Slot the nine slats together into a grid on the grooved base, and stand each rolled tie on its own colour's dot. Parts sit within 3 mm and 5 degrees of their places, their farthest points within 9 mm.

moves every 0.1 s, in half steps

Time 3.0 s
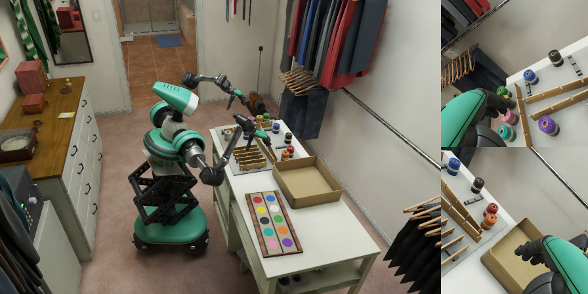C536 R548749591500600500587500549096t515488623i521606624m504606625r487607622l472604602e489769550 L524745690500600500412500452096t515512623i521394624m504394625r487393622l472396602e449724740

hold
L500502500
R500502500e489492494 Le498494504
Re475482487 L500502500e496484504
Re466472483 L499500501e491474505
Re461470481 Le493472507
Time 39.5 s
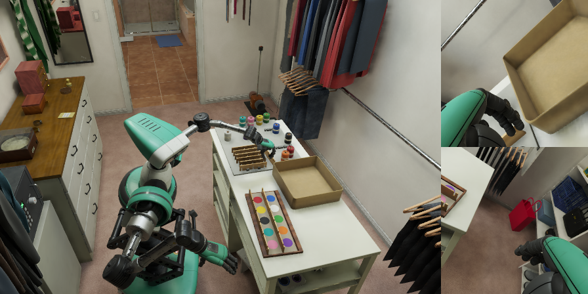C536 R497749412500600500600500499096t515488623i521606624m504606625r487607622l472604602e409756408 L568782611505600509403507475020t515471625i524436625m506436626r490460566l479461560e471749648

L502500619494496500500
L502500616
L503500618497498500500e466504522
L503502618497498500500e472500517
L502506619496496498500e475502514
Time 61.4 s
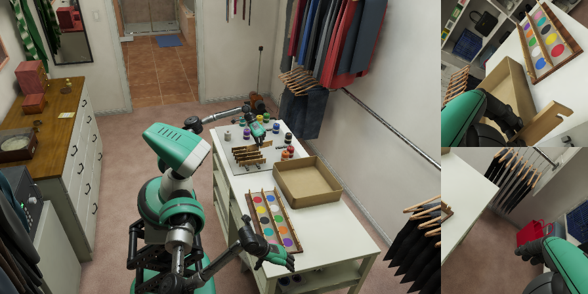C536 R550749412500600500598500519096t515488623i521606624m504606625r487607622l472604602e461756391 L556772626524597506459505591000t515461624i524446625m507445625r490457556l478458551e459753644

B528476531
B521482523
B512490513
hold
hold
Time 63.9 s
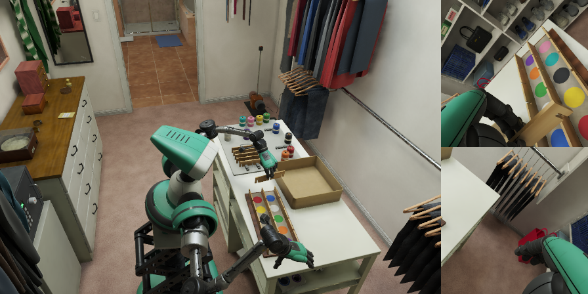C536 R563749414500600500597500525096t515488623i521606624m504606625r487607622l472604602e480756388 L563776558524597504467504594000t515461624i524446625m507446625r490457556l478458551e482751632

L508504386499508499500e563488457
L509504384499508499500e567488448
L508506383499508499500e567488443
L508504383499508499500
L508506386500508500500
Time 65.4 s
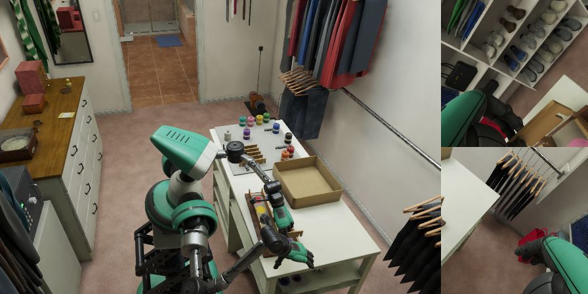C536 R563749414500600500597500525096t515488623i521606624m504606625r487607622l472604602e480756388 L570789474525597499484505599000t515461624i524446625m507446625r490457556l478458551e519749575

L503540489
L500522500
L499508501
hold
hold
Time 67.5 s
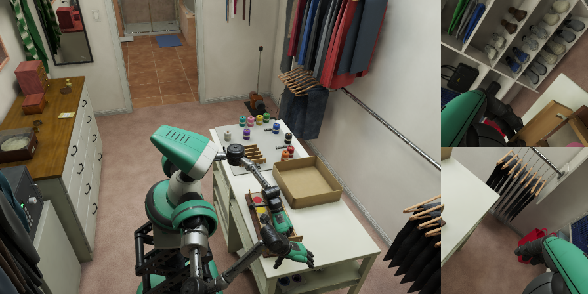C536 R563749414500600500597500525096t515488623i521606624m504606625r487607622l472604602e480756388 L570795473526596497485508598000t515461624i524446625m507446625r490457556l478458551e519753575

hold
hold
L499502501
L499504501499502499500
L500508500
L500510500e500498500
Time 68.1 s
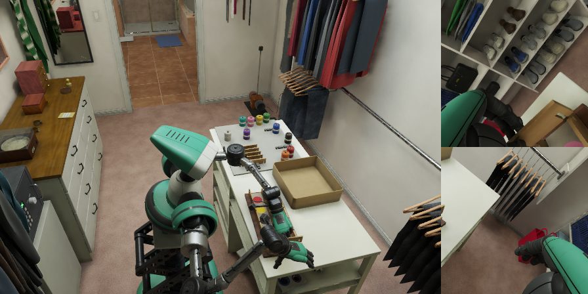C536 R563749414500600500597500525096t515488623i521606624m504606625r487607622l472604602e480756388 L570796473527596496485508599000t515461624i524446625m507446625r490457556l478458551e519754575

L499512499
L497512500
L499514501
L500516500
L501516501
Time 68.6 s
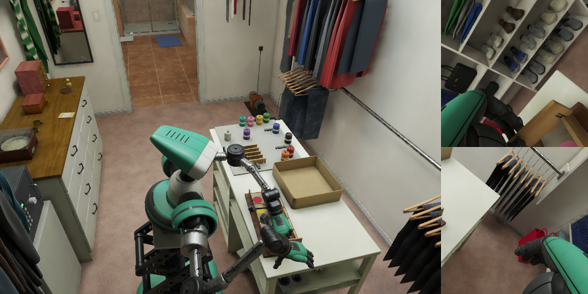C536 R563749414500600500597500525096t515488623i521606624m504606625r487607622l472604602e480756388 L570799473527596496485508599000t515461624i524446625m506446625r490457556l478458551e519754575

L500516500
L500516500
L500514500
L497510500
hold
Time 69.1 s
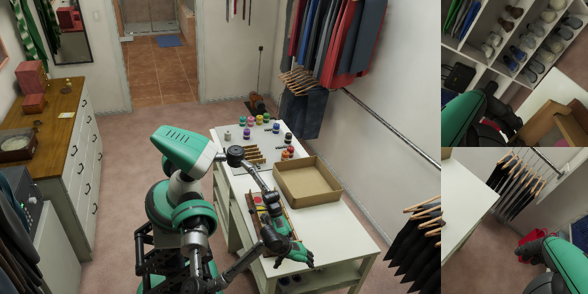C536 R563749415500600500597500525096t515488623i521606624m504606625r487607622l472604602e480756388 L570802473527596496485508599000t514461624i524446625m506446625r490457556l478458551e519756575

Lt504487496
hold
Lt503490497i498506498m499506497
Lt501496499i499502499m500502499
Lt500501500i500499500m500499500
Lm500499500
Lt500502500i500498500m500498500
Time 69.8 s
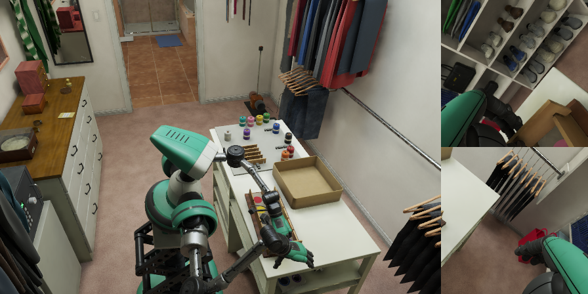C536 R563749414500600500597500525096t515488623i521606624m504606625r487607622l472604602e480756388 L570802473527596496485508599003t513462624i524444626m506444626r490457556l478458551e519756575

Lt501503500i500498500m500498500
Lt501506500i500496500m500496500
Lt502506501m500495500
Lt502507501
Lt500503500
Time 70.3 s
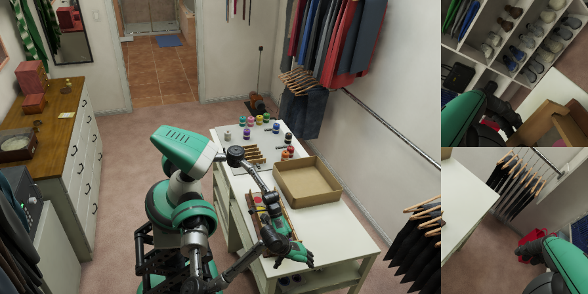C536 R563749414500600500597500525096t515488623i521606624m504606625r487607622l472604602e480756388 L570803473527596496485508599013t515469624i524440626m506441624r490457556l478458551e519756575

L500498500t500499500m501496501
L499486501
L496470501501500501500
L489460499503500506500i500499500m500500501r500502502l500501501
L479460500504500513500m499501500r500503504l501502505
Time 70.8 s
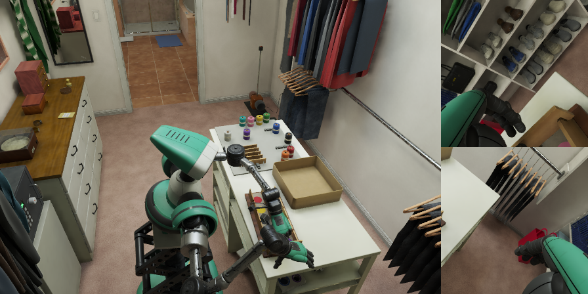C536 R563749414500600500597500525096t515488623i521606624m504606625r487607622l472604602e480756388 L568797473524597498485506599013t515467624i524440626m507438626r490459557l478459552e519754575

L464470502506498522500r500502506l500501504
L452484503510498529500l501502504
L449494503510500529500m500501500l501502503e501488489
L456502502509500525500r500500502l501501503
L473508503505500514500r500500502
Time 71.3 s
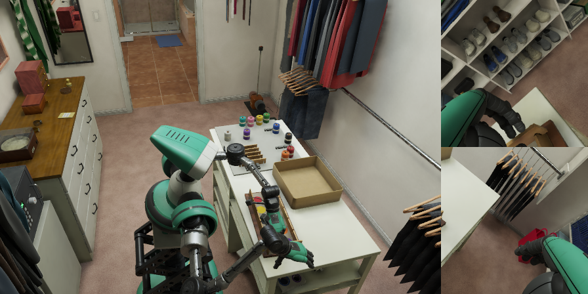C536 R563749414500600500597500525096t515488623i521606624m504606625r487607622l472604602e480756388 L556795474503600505484496599013t515467624i524439626m506439625r490460563l479461558e519751573

L487514501502500509500r500500502
L497518500r500500502l500500501
L500520500r500500502l500500501
L501522501l500500501
L501526501i500498500
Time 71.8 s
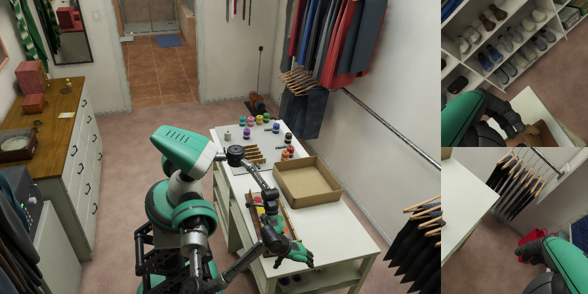C536 R563749414500600500597500525096t515488623i521606624m504606625r487607622l472604602e480756388 L555799474500600505484495599012t515467624i524440625m506439625r490460566l479461559e520753572

L500514500
hold
L499502501
Li500499501
hold
L500510500
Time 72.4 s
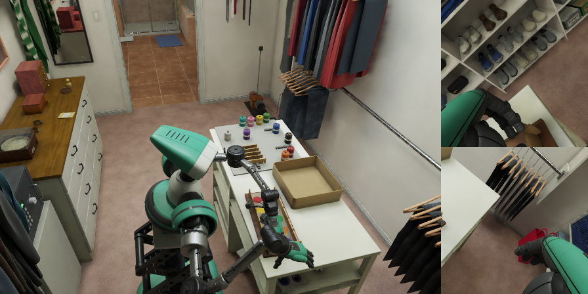C536 R563749414500600500597500525096t515488623i521606624m504606625r487607622l472604602e480756388 L555800474501600505484495599012t515467624i523440625m506439625r490460566l479461559e520754573

L500518500
L499522501
L499522501i501497501
L500522503
L500520503
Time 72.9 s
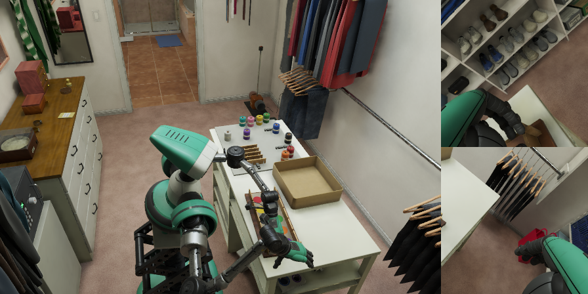C536 R563749414500600500597500525096t515488623i521606624m504606625r487607622l472604602e480756388 L555802473501600503484497599011t515467624i523442624m506441625r490460566l479461559e520756573

L500504503i501495502m500498501
L498488504i501494502
L500486503m500498501
Li501498500m500499500
Li500502499m500501500
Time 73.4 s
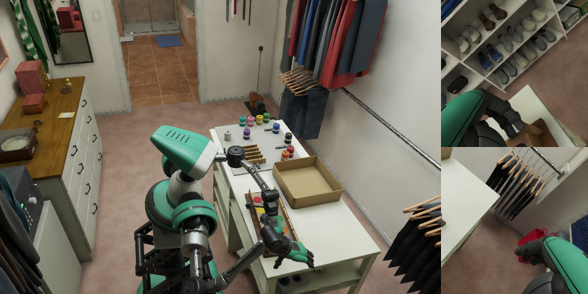C536 R563749414500600500597500525096t515488623i521606624m504606625r487607622l472604602e480756388 L555800474501600505484495599014t515467624i524437626m506438626r490460566l479461559e520755573

hold
L500496500t500502500i499500500m500499500
L500480500e500484500
L498464507e498476507
L498464540499500499500e495480539
